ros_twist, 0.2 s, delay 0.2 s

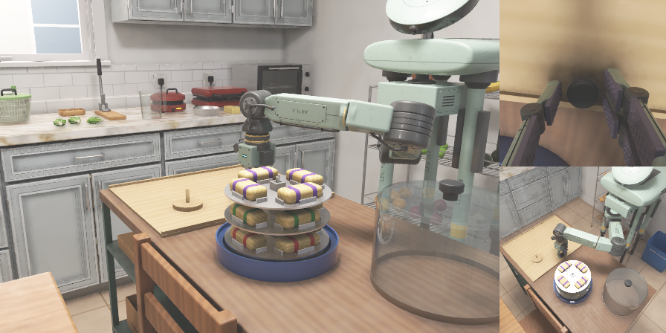R 667 -92 37, 0 0 -100, -99 -13 0, 44. Base. Camera 1287 826 417, -53 -81 -26, -84 55 0

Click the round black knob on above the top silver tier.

twist: {linear: {x: 0.000, y: 0.000, z: 0.000}, angular: {x: 0.00, y: 0.00, z: -0.02}}
gripper: {position: 0.021}
cmd_vel: {linear: {x: 0.000, y: 0.000}, angular: {z: 0.00}}
